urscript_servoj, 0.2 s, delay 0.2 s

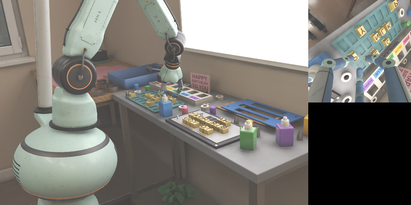R joints 0 17 125 49 36 -66, 381 112 68, 6 44 -89, 91 34 23, 33, tips 0 -25 147, 21 12 146, -21 13 147. Torso joints 259. Base. Camera -303 -1029 471, 45 84 -31, 86 -50 -9
servoj([0.0013, 0.2900, 2.1889, 0.8564, 0.6306, -1.1433])
rq_move(196)
set_thumb([0.000, -0.025, 0.147])
set_index([0.021, 0.012, 0.146])
set_middle([-0.021, 0.013, 0.147])
set_torso([0.259])
set_base([0.000, 0.000, 0.0000])

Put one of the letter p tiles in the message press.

servoj([-0.0119, 0.3321, 2.1999, 0.9255, 0.5930, -1.2125])
set_middle([-0.021, 0.012, 0.146])
